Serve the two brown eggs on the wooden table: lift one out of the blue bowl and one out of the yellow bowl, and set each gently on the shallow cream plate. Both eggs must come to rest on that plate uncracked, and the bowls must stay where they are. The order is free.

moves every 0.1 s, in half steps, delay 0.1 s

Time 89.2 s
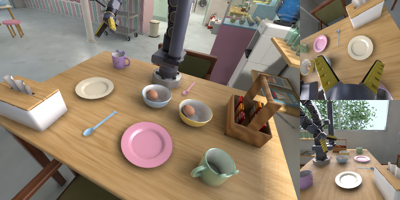C541 R452553410478569431431539561088e491480459

hold
R500496500504498497500
R500488500509494495495
R501482492515488490500
R501482480520484487497
R503486465524482486500
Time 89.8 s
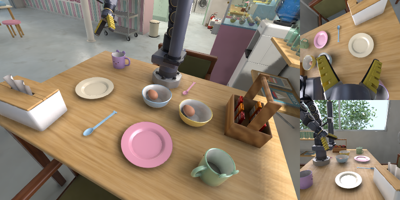C541 R452550409486576436429537560082e488475452

R506492455526480484496
R507496447524480484500
R510498440524482484497
R515500437524482484500
R519502433524482482496
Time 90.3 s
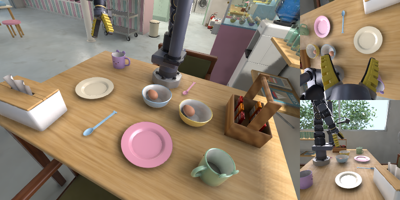C541 R455548392510590458423534554076e480465418

R522502428524480484500
R526502426524480484497
R531500423524480484500
R539502420524480484496
R545502419522480485500
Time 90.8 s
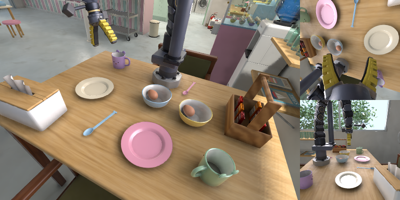C541 R462548373529594481419534548069e481467394

R551502418522480485496
R557502419522478487500
R566502422522478487496
R570500427522476487500e525522432
R577500430520476487496e522518438
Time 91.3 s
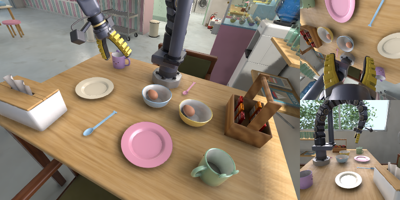C541 R481549349542590512414536537063e490475365

R580504438519476489500e530522439
R585506445519476489495
R590512453519474491500
R591518461517474492496
R593526471515474492500
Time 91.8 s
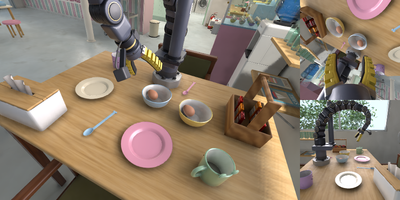C541 R505551334544581539410538522055e502483349

R592536481515470494496
R587542488512468496500
R584550496510468497495
R577554505508468499500
R570554512506466501496e557556488
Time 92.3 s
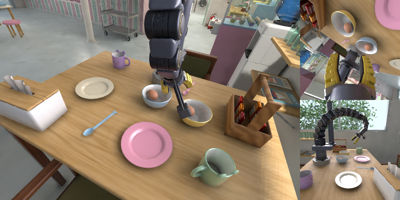C541 R527562332533574558408540501049e515493340

R563552517507466503500
R557548520505468503495
R552546523505466503500
R548546523507466503500e553542492
R542546522507468503500
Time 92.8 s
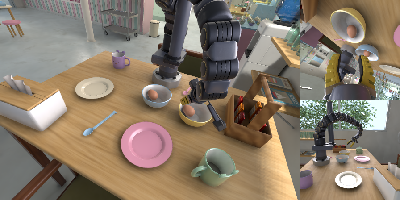C541 R545577338508571570412538471044e533510337

R537546521509468505500
R529540518511474505500
R520532515510480503500
R511520508506488501500
R505508503502496502500
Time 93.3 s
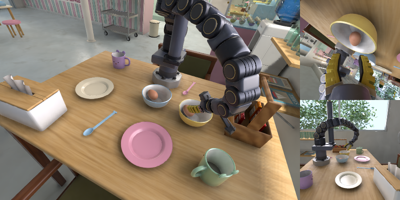C541 R552587342490565576419539456044e540520334

hold
hold
hold
R500502500500498500500
R503512504501492504500
R505526507499486508500e516528502
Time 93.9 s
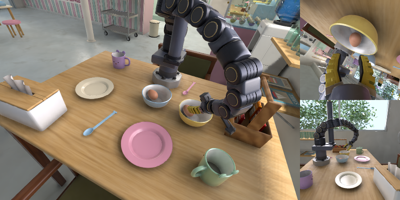C541 R552588343488564576420538454044e542523334

R506534511499482510500e521536503
R502538516502482512500e523542503
R495536521504484514500e519538503
R491534523506488511500e513538504
R491530521503492508500e505530505
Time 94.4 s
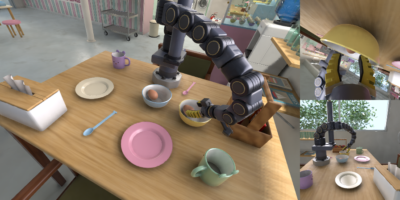C541 R553597347469560574424531443044e547533335

R492526517
R496520513500500502500
R497514508
R499506504
hold
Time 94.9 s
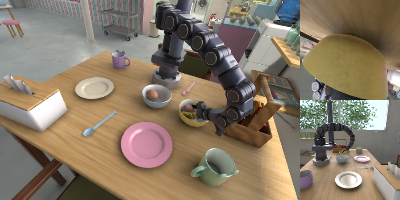C541 R551603351466559573424529442044e547537335

hold
R500500500500500500488
hold
hold
hold
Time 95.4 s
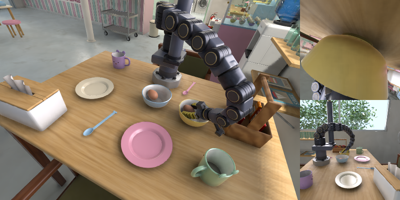C541 R551603351466559573424529441038e547537335

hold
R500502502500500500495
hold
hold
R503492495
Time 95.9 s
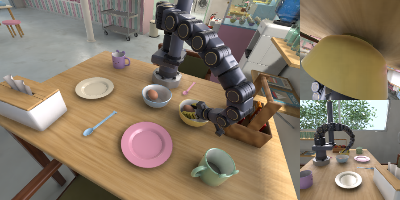C541 R551603350466559573424529442038e547537335

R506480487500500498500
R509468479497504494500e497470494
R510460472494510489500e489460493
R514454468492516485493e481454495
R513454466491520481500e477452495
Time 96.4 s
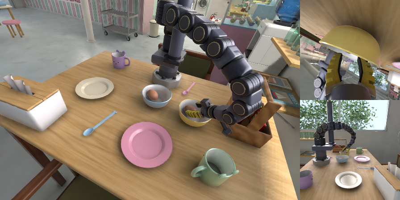C541 R553595345473563573423532444039e546531335

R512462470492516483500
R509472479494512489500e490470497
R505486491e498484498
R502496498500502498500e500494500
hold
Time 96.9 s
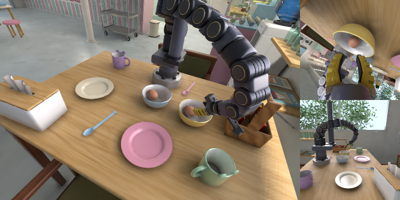C541 R556587340489569572421537451033e542521334

hold
R497512508503496506509e502516502
R496522517505492509500e508526501
R497528523508488511500e516530502
R495530525508488513500e517534504
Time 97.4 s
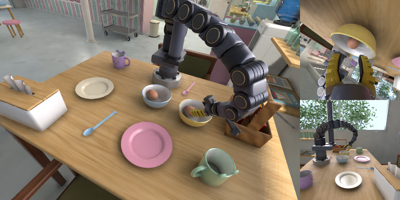C541 R555591342483566573421535449044e543524334

R493530523506488511500e515532504
R493530521505490509500
R493530521503494508500
R491530521501496506500e501524508
R492526517
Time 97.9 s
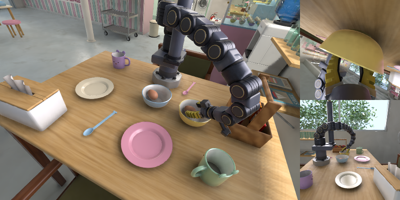C541 R554599348470561574423531444044e547532334

R497522510
R499518506
R501514504500502500500
hold
R500502500500500500500
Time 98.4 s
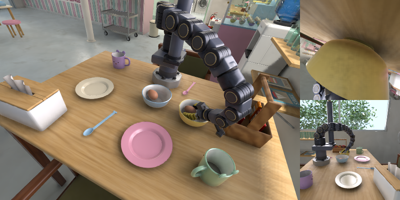C541 R553604351470560574423530444044e547537335

R500500500500500500488
hold
hold
hold
hold
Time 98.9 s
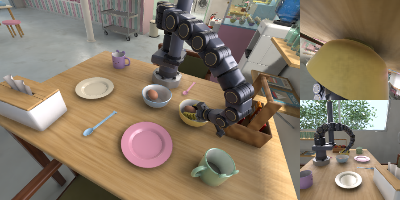C541 R553604351470560574423530444039e547537335

R500502500500500500495
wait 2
R501490496
R505476489498500498500
R507462479497502494500
R512452470497504490500e495462493
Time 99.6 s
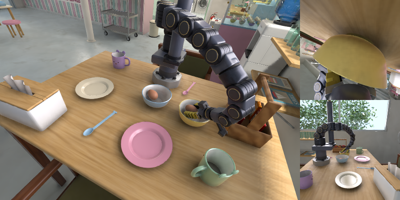C541 R554600349471561573423530444038e547535335

R513448464494512487500
R513448462492518483500e477450493
R512458470492518483500e479458495
R509470479494512489500
R505486489497506494500
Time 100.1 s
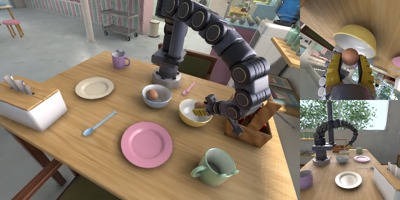C541 R557587340489569572421538452038e542522334

hold
hold
hold
R482490490495498497500e496480503
R462480477489496493500e489464506
R435484469485496494500e475462506
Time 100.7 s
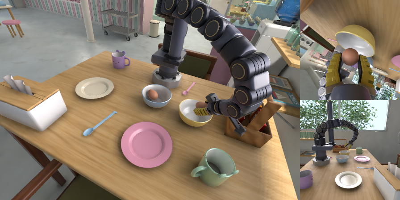C541 R554585337491572569422538451038e540517334

R413494470485496496500e466468505
R401498474486498498500e462470503
R398500480486498500500e460474504
R397500486486498500500e458476506
R398500494488496500500e458478506
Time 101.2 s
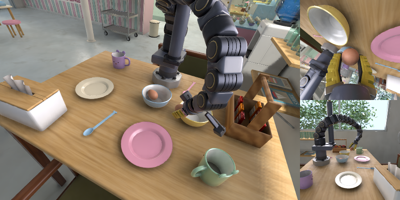C541 R529584330491581559424533444038e529510336

R395502501488498502500e458478506
R398500506486498502500
R399500514486498502500
R398500519486498504500
R401500526488498504500
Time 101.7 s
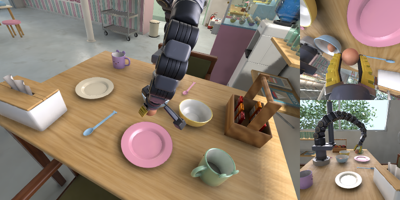C541 R504584331490587549425526439038e519505338

R404500532488498504500
R405502540486498504500
R408502546485498506500
R412502551485496506500
R415502557483496507500
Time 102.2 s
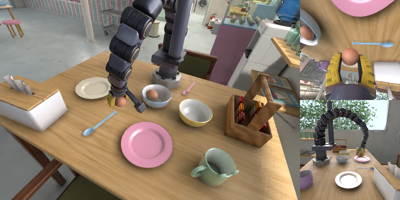C541 R476585341486592537425515435038e506502344

R418506562483496507500
R423508568483496508500
R427508571481496509500
R430508575477496509500
R434510578475496512500
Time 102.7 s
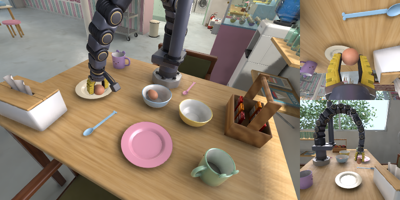C541 R451586361478596519428497431038e485497359

R441512581473496512500
R449512578472496514500
R458512575472496514500
R469508555475498512500
R481506535483500508500
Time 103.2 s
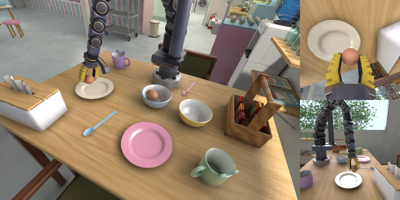C541 R438589380467594496432473432038e468495384

R490502516491500505500
R499500506
hold
hold
R492522501
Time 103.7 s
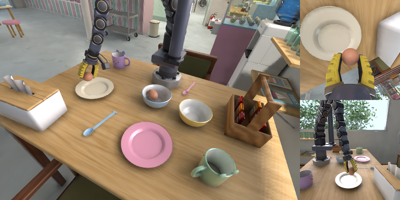C541 R435590385463592488433464435038e463496395

R486542504
R488548504
R492542501500500502500e482542488
R496534501e490532487
R500522500
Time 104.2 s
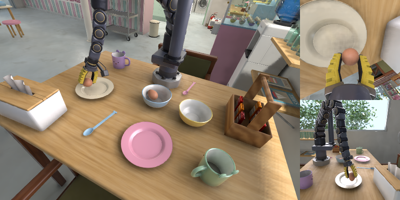C541 R433601386463592488433464434038e457507394

R500514500
R500512500500500500513
hold
hold
hold
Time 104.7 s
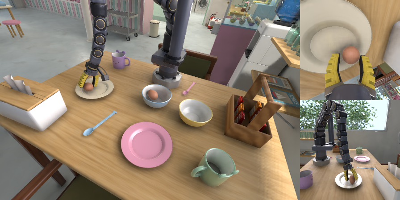C541 R432604386463592488433464434051e457509393

hold
hold
hold
R504476499500500498500
R508450501499502494500
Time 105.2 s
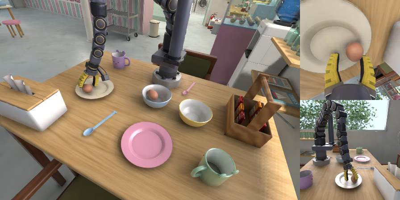C541 R433603386463592488433465435051e457507394

R516428498497502490500
R527414488496500484500
R549424473495496479500
R569446460495492477492
R582470454496488472500
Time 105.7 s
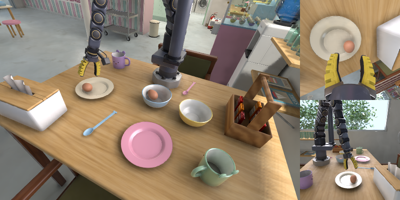C541 R442584382476596484430471435051e467488398

R592490452498488470500
R597498458500488470500
R598500466502488469500
R601502473504488471500
R602504481508490471500
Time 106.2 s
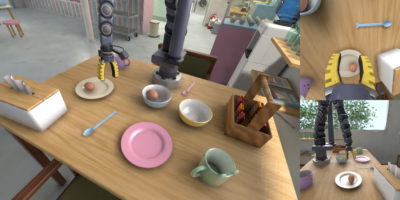C541 R468581371504598483432491427044e474485391

R604504491510490470500
R603506499512490470500
R602510510516490471500
R598512518519490475500
R577512519518492481500
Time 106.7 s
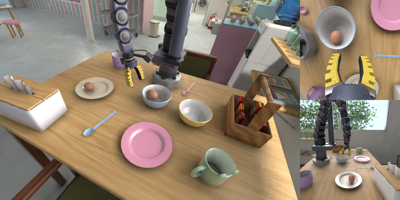C541 R496583371532595497441518422044e480489381

R551508515512496488500
R526504510507498493500
hold
hold
hold
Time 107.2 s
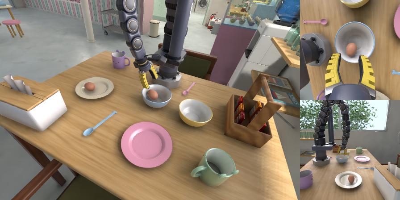C541 R506585374540592506445529422044e481491378

R500514500498500502500
R502530502501502504500
R505536503501504504500
R509538505
R510538503
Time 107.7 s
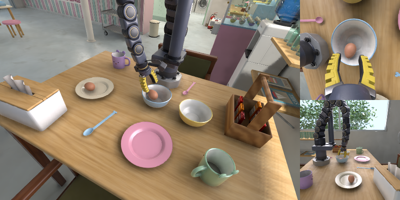C541 R507591374538593505443527423044e480496376

R512534502
R512534502
R512534502
R510528503
R506522501
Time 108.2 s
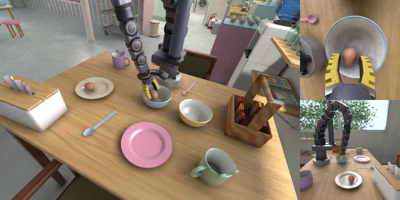C541 R510602375538593505443527423044e476509372

R504516499
R504512499502500500500
hold
R500504500500500500489
R500504500
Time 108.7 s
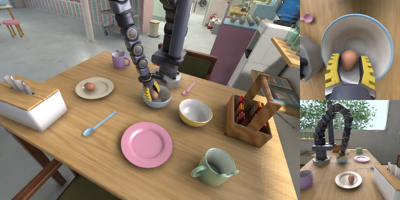C541 R511604375537593505443527423043e476511371

hold
hold
hold
R500502500502500500494
hold
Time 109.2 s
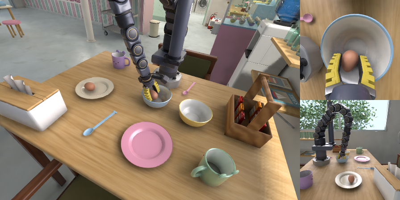C541 R511604375537593506443528423039e476512371

hold
R496488501500502500500
R490468501
R482446499
R473430496500502500500
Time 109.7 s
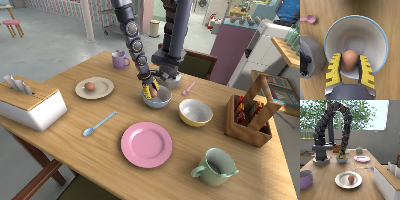C541 R509599375537593505442528423039e477508372

R465422495500506500500e514416542
R461424495498514502500
R459448496499524506500
R461474493499530510500
R463490495499532510500
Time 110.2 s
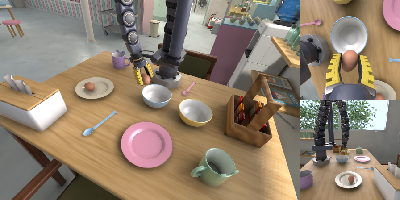C541 R498581373533594498429524434039e481486384

R463496497497534508500
R464498499497534508500
R464498499497534510500
R462500501497534510500
R462500503497534508500
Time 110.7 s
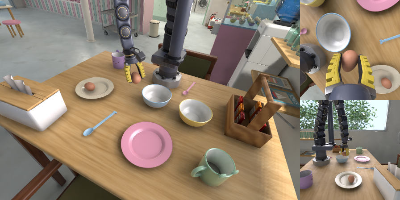C541 R488581373522597487410515460039e478485390

R462500503497532508500
R462500505497532508500
R463502507497534508500
R463502509497534508500
R463504509495534509500
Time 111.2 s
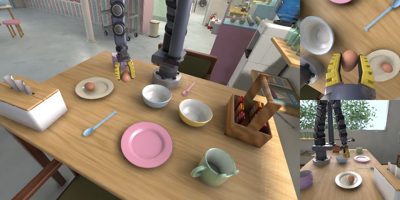C541 R477581375509597479401507491039e475485397

R463504511495534507500
R462506514495532507500
R460508516497532508500
R460508516495534509500
R460510518495534509500
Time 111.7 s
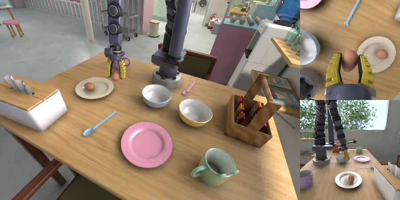C541 R466583379494596473403500523039e471488406

R462512520495532507500
R458514520493532509500
R459516522493534509500
R459518526493534509500
R462518528493532509500
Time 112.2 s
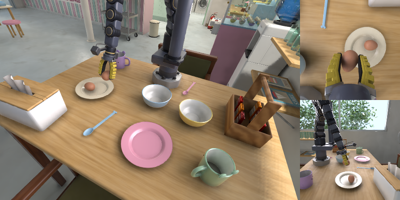C541 R455587385478593472415495553039e466495418

R462520528495530509500
R467518525495526507500
R478514517497518505500e494524527
R487506510498510502500e497510508
Re498502502
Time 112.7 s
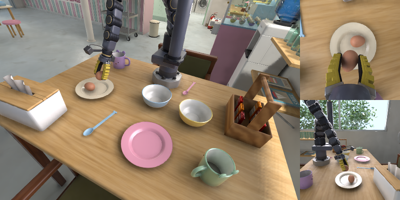C541 R448591391467591474428493569039e464503427

hold
hold
R493518505503502506500
R487536510503504510500
R491542507501504508500
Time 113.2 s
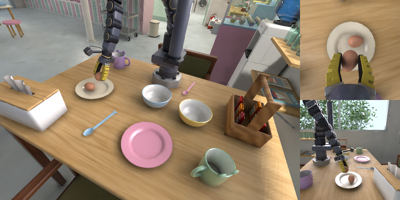C541 R447594392465590476429491570039e464505428

R495540505501502506500e492552511
R496532503
R500524500500500502500
R500514500
R502510500500500500512
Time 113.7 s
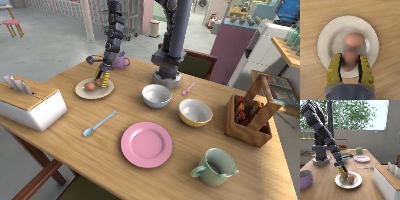C541 R445603393460589477431488571039e462519432

hold
R500502500
hold
hold
hold
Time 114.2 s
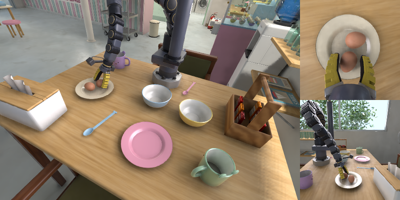C541 R445604393460589477430488571050e462519432

R504476501500500498500
R508452503499500496538e501428467
R508442503501502494500e503400437
R507440507503502492500e515402435
R507438507503502490500e526412456
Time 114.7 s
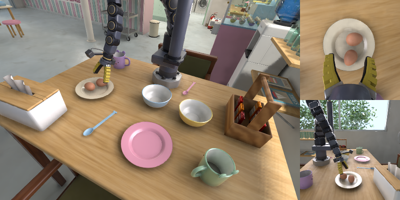C541 R447592393464591477430490571086e463501422

R509428509503502492500e541412474
R511412508501500494500
R509416507501500494500
R507434505501500494500
R504462501501500496500
